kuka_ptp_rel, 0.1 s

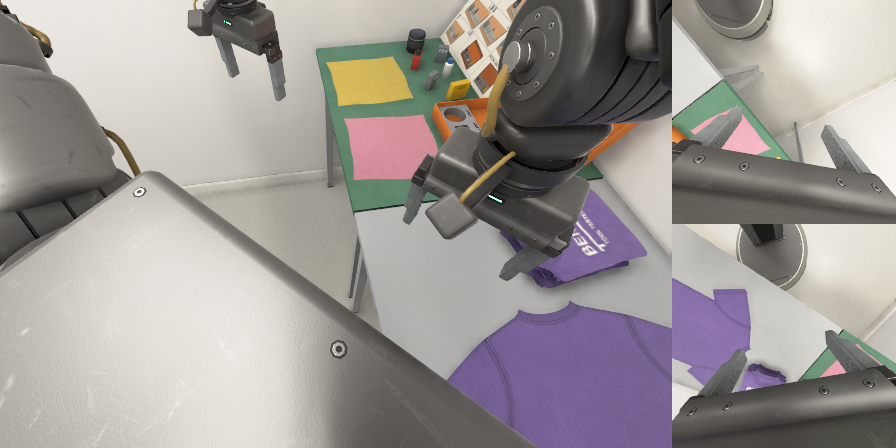R joints 125 -2 -86 121 -72 31 -140, 312 23 325, 0 0 -100, 0 100 0, 110. L joints -25 132 18 114 -61 28 137, 426 467 289, 0 0 -100, 0 100 0, 110. Torso joints 741. Base. Camera 100 42 622, 42 31 -86, 59 -81 0

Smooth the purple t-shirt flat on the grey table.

R: PTP_REL {A1 0.24, A2 -0.14, A3 0.44, A4 0.52, A5 0.06, A6 0.05, A7 0.82}
L: PTP_REL {A1 0.62, A2 -0.25, A3 -0.05, A4 0.64, A5 -0.17, A6 -0.16, A7 0.28}
SET_base({forward -0.1, left 0.0, turn_left -1.76})
